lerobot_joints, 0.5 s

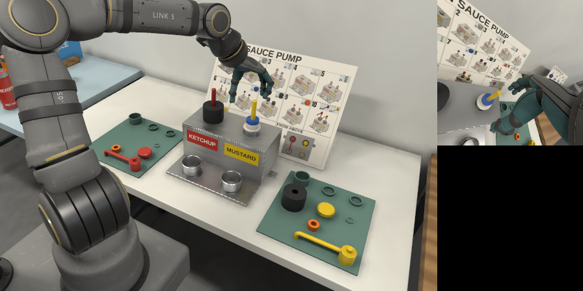R joints -71 33 -89 105 22 41 20, 515 -47 238, 0 1 -100, 77 -63 0, 70, tips 12 -2 104, 20 81 105, 6 81 105. Torso joints 534. Base. Camera -136 -322 616, 70 38 -60, 49 -87 2
{"j1.pos": -71.5, "j2.pos": 32.9, "j3.pos": -88.6, "j4.pos": 105.0, "j5.pos": 22.4, "j6.pos": 41.2, "j7.pos": 20.2, "grip.pos": 87, "thumb_x.pos": 12.4, "thumb_y.pos": -1.9, "thumb_z.pos": 104.4, "index_x.pos": 20.0, "index_y.pos": 80.8, "index_z.pos": 104.9, "middle_x.pos": 5.5, "middle_y.pos": 80.5, "middle_z.pos": 105.3, "t1.pos": 534.2, "forward.pos": 0.0, "left.pos": 0.0, "turn_left.pos": 0.0}

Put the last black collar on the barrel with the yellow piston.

{"j1.pos": -48.2, "j2.pos": 10.7, "j3.pos": -68.8, "j4.pos": 113.5, "j5.pos": 24.7, "j6.pos": 27.1, "j7.pos": -19.4, "grip.pos": 87, "thumb_x.pos": 12.5, "thumb_y.pos": -1.9, "thumb_z.pos": 104.4, "index_x.pos": 20.0, "index_y.pos": 80.8, "index_z.pos": 104.9, "middle_x.pos": 5.5, "middle_y.pos": 80.7, "middle_z.pos": 105.3, "t1.pos": 534.2, "forward.pos": 0.0, "left.pos": 0.0, "turn_left.pos": 0.0}
